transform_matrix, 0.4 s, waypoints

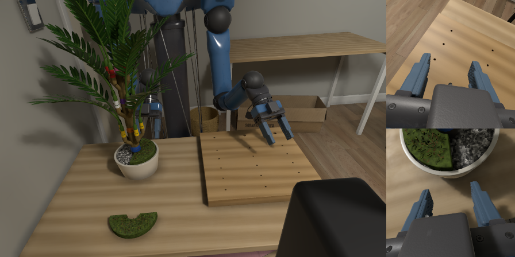R 421 -121 769, 61 -13 -79, -21 -98 0, 60. L 581 321 809, 79 20 -59, 25 -97 0, 60. Base. Camera 1165 -5 1264, -84 6 -55, 11 99 -6
right matrix: 0.768 -0.207 0.607 0.421 -0.165 -0.978 -0.125 -0.121 0.619 -0.004 -0.785 0.769; gripper: 0.060
left matrix: 0.566 0.247 0.786 0.581 0.148 -0.969 0.198 0.321 0.811 0.004 -0.585 0.809; gripper: 0.060
base: 0.000 0.000 0.000

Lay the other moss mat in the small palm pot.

right matrix: 0.871 -0.013 0.492 0.414 -0.010 -1.000 -0.008 -0.199 0.492 0.002 -0.871 0.737
left matrix: 0.566 0.248 0.786 0.580 0.148 -0.969 0.199 0.321 0.811 0.004 -0.585 0.809
